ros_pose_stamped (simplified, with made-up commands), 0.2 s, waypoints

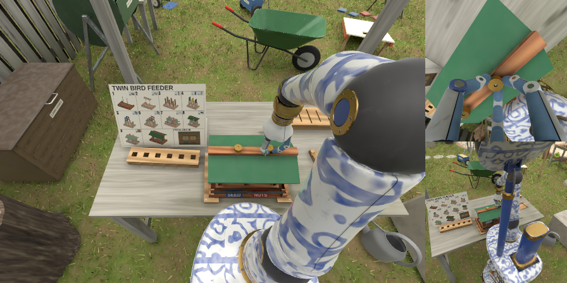R 394 -49 1033, 1 0 -100, -98 -20 -1, 21, tips 0 -19 147, 13 13 147, -13 12 146. Base. Head 0 54. Camera 13 151 1594, 59 0 -81, 0 -100 0
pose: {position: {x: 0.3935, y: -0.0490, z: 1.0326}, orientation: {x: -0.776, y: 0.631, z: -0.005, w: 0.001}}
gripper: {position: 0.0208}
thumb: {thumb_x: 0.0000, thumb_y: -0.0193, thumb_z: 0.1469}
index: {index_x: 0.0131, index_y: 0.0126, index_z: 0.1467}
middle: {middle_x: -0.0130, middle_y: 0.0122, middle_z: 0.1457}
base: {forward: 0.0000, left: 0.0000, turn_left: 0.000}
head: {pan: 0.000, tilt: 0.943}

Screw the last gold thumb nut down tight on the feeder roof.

pose: {position: {x: 0.3946, y: -0.0486, z: 1.0331}, orientation: {x: -0.773, y: 0.635, z: -0.004, w: 0.001}}
gripper: {position: 0.0209}
thumb: {thumb_x: 0.0000, thumb_y: -0.0203, thumb_z: 0.1469}
index: {index_x: 0.0131, index_y: 0.0136, index_z: 0.1467}
middle: {middle_x: -0.0140, middle_y: 0.0122, middle_z: 0.1456}
base: {forward: 0.0002, left: 0.0002, turn_left: 0.000}
head: {pan: 0.002, tilt: 0.943}
